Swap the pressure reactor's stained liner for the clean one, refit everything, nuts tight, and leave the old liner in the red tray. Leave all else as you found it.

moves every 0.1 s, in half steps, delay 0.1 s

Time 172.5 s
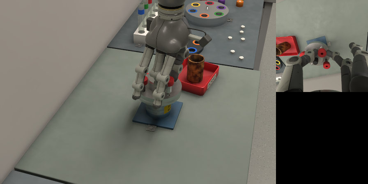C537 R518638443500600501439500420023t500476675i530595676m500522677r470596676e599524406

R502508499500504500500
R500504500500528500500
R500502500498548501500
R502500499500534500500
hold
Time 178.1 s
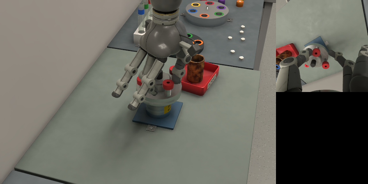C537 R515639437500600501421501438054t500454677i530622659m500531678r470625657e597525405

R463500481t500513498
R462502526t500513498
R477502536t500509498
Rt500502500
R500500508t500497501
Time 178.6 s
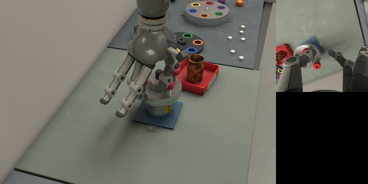C537 R508639434501600500421501438036t500472674i530622659m500531678r470625657e592526407

R502500506t500495502
R500500508t500493502
R499500519t500492502
R500498535t500490502
R511500553t500489503
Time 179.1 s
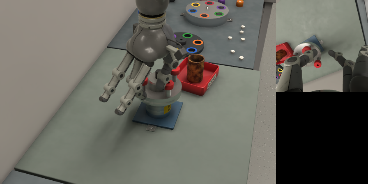C537 R507638436500600500422500438035t500474674i530622659m500531678r470625657e592527408

R524502555t500486503
R541502519t500483504
R540502472t500487502
R528502454t500497500
R515502452t500504499
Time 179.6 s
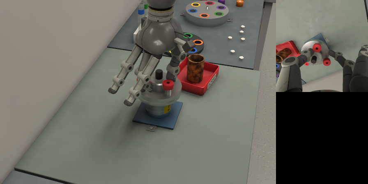C537 R513638442500600500422500438050t500459677i530622659m500531678r470625657e595526407

R493502446t500508499
R473500443t500510498
R447500474t500512498
R440502517
R470500546t500503500
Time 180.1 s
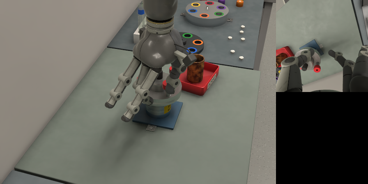C537 R509638430500600501422501438044t500464676i530622659m500531678r470625657e594525405

R504496559t500500501
R525496564t500499500
R534500559t500495501
R543502519t500490502
R541502469t500494501
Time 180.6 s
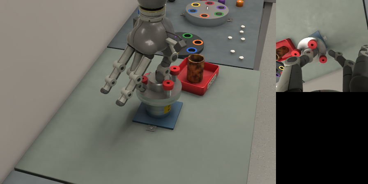C537 R509638445500600500422500438038t500470675i530622659m500531678r470625657e591527410

R527500451t500498500
R514504446t500502500
R491504440t500506499
R470502438t500509499
R446502472t500512498
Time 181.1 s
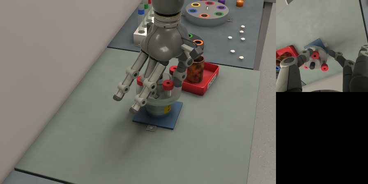C537 R514638433500600500421500438049t500459677i530622659m500531678r470625657e597525404

R440502515t500507499
R467500545t500501500
R504498559
R526496563
R533498557t500495501
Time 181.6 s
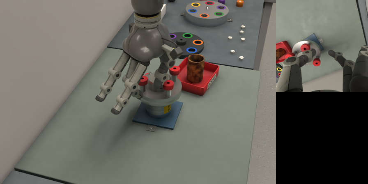C537 R506638438500600500422500438037t500471675i530623659m500531678r470625657e590527409

R542500517t500490502
R541502469
R527502451t500498500
R514504446t500501500
R491504438t500506500
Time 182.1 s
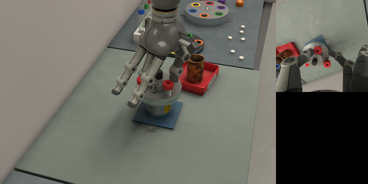C537 R515638441500600501422500438048t500460676i530623659m500532678r470625657e597525406

R470504438t500509499
R446502472t500511499
R440502515
R469500544t500501500
R504498557
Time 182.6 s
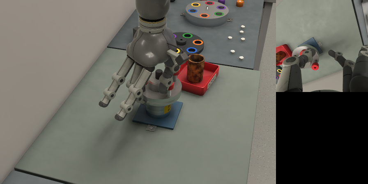C537 R506639432501600500422501438041t500467676i530623659m500532678r470625657e591527407

R524496562
R532498560t500494501
R543500519t500490502
R545502475
R537504477502496499500
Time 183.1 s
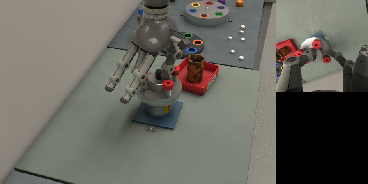C537 R511638445500600500422500438041t500467676i530623659m500532678r470625657e593526409

R529508498499494498500
R513508509500492500500t500502500
R504506505500492500500t500502500
hold
hold
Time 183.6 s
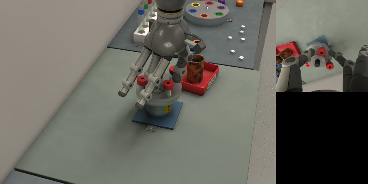C537 R518640443500600500426500433043t500465676i530623659m500532678r470625657e597525407

hold
Rt500505500i500502498m500496500
R500502500t500506500
Rm500496500
Rt500506500m500496500
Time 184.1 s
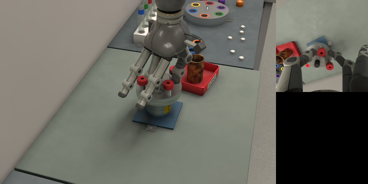C537 R518640443500600500426500433036t500470676i530622659m500528678r470625657e597525407

Rt500506500m500496500
Rt500502500m500496500
Rt500500499m500496500
Rm500496500
Rt500506498m500495498
R500500500500504500500t500516495i500499500m500481493r500497503
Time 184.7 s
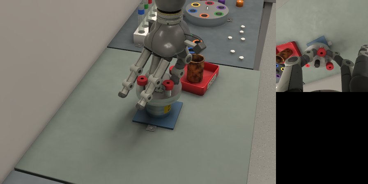C537 R518640443500600500426500433028t500472676i530622660m500523678r470625657e597525407

R500500500500528500500t500525491i500496503m500469485r500493506
R499498498500552500500t500527489i500493505m500465482r500492506
R499498498500562500500i500494504m500464482r500492506
R499498498498562501500i500497502r500492506
R499498496498552501500i500499500m500465483r500492505
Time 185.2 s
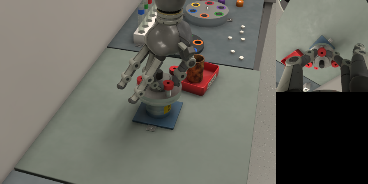C537 R518640444500600500406500466023t500475675i530608670m500521677r470615665e597525407

R498498494500536500500r500492505
R499498496500520500500r500492505
Ri500504497r500492505
Rr500492505
hold
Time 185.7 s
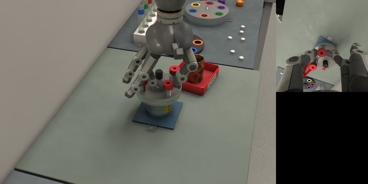C537 R518640444500600500401500489022t500475675i530602674m500521677r470603673e597525406

Rt500520492i500505497m500473488r500497501
Rt500507498i500502499m500490497r500501499
R499496498t500499500i500501500m500501500r500504498
Rt500498500m500502500
R499498498t500497500m500503500
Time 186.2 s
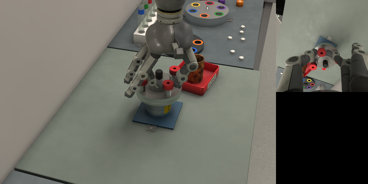C537 R518640443500600500401500489026t500473676i530603674m500523678r470602673e597525406

Rt500497500m500503500
Rt500496499i500511493m500505500r500510493
Rt500497500i500514491r500514491
R500496500t500497500m500505500r500515489
R500476500t500494500i500506495m500507500r500512491
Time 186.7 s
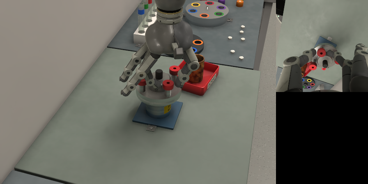C537 R517639443500600500401500489037t500469676i530613667m500529677r470615665e597525406

R499456502500498500500i500505496r500508493
R498448513500494500500i500505496r500505495
R494456529500488500500
R487480556500486500500i500505496r500502498
R480506576499486498500i500505496
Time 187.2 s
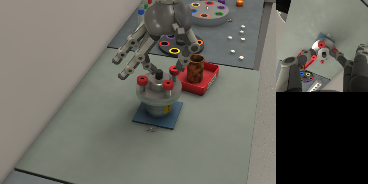C537 R516629448500600500402500482048t500463676i530616664m500534678r470623657e599524405

R477526588499484498500i500505496
R476538590500484500500i500505496
R478544590502486501500i500505496
R479548587502486501500
R480552583501486502500e461536561
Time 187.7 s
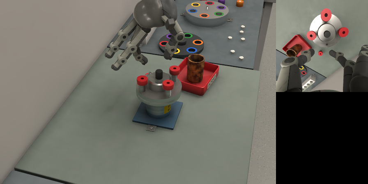C537 R510638472501600500405501468048t500463676i530623659m500534678r470625657e586531419

R482554574501486502500e467536559
R487552556502486501500
R490548536502486501500
R494538516
R499528504501496502500
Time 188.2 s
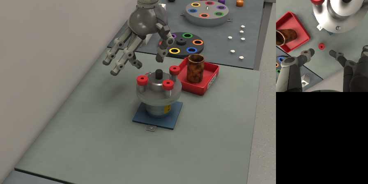C537 R506652488501600499410501456048t500463676i530625657m500534678r470625657e577540433

R499514498
R499504498
hold
R500500500
hold
hold
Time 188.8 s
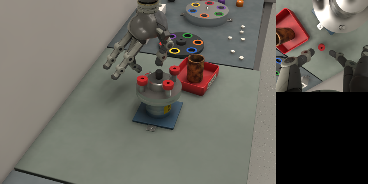C537 R506655488500600500411500455048t500463676i530625657m500534678r470625657e576542434

R502514499t500504500m500497500
R502530499t500505500m500496500
R500540500
R500538500t500505500m500496500
R500528500t500504500m500496500
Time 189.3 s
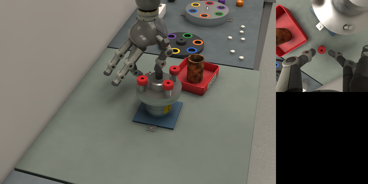C537 R506662488500600499411500455040t500468676i530625657m500531677r470625657e574543436

R500516500t500504500
R500508500t500504500m500496500
R500506500t500504500
Rt500504500m500497500
Rt500504500m500496500
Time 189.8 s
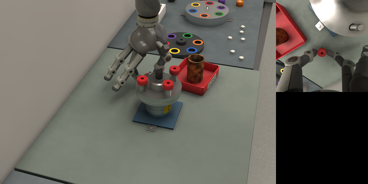C537 R506665488500600500411500455029t500473676i530625657m500525677r470625657e573545437

Rt500504500
Rt500502499i500499501m500496499r500499501
R500496500t500507497i500495504m500488496r500497503
R499480498t500512495i500493506m500480492r500494505
R501458498t500513495i500492506m500480492r500492506
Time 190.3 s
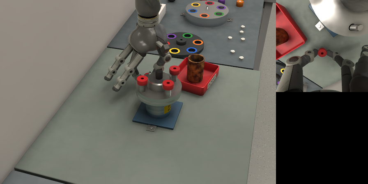C537 R506665488500600500411500455025t500476675i530622660m500523677r470623658e573545437

R502432491t500513496i500492506m500480493r500492506
R501416481i500492506r500492506
R499412461502498499500i500492505r500492505
R500418444i500492505r500492505
R502432433499498498500i500492505r500492505
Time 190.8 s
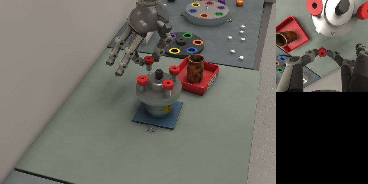C537 R506644482500600501411500454023t500476675i530609669m500523677r470610667e579537429

R500448435498498499500i500492505r500493504
R499462444498498499500i500492505r500493504
R500478456499498498500i500494503m500479492r500493504
R501498473500498500500
R501512487r500494503
